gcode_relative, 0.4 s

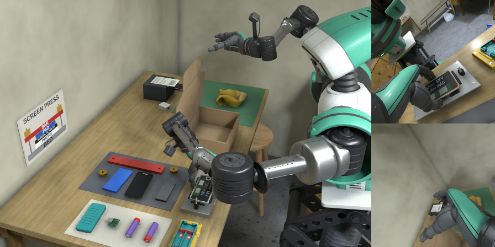R 504 -208 360, 95 3 -30, 4 -100 4, 96, tips 15 -12 123, 21 106 124, 4 106 125, -13 107 122, -28 104 102. L 422 168 29, 0 0 -100, 100 0 0, 56, tips 15 -11 124, 24 -82 125, 6 -82 125, -10 -42 57, -22 -42 52. Base. Camera 195 1113 826, 26 -82 -51, -95 -31 2

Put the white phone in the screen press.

T2 G91 G1 X0.0 Y0.0 Z0.0 A0.0 B0.0 C0.0 S63.5
T2 M100 (thumb) -0.1 6.2 0.1
T2 M100 (index) 0.1 -6.0 0.3
T2 M100 (middle) 0.0 -5.7 -0.1
T2 M100 (ring) 0.3 0.8 1.1
